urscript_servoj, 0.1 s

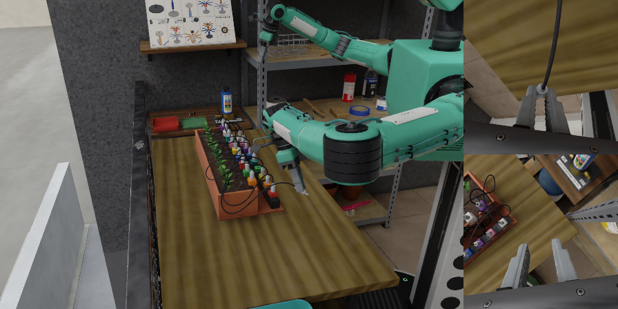R joints 79 70 -51 97 76 -105 32, 589 -524 1204, 29 -11 -95, -21 -98 5, 30. L joints 92 42 -101 114 102 -99 58, 449 203 999, -32 22 -92, -28 -95 -13, 12. Torso joints 684. Base. Camera 535 1141 1569, 10 -89 -45, -99 -10 -2
servoj([1.3813, 1.2216, -0.8970, 1.6857, 1.3286, -1.8367, 0.5529]) # right
rq_move(186) # right
servoj([1.6123, 0.7245, -1.7605, 1.9892, 1.7768, -1.7267, 1.0050]) # left
rq_move(227) # left
set_torso([0.684])
set_base([0.000, 0.000, 0.0000])

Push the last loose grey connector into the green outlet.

servoj([1.3808, 1.2212, -0.8974, 1.6845, 1.3281, -1.8361, 0.5522]) # right
servoj([1.6870, 0.6919, -1.7028, 2.0268, 1.7746, -1.7189, 1.1353]) # left
rq_move(255) # left
set_base([0.000, 0.000, -0.0003])
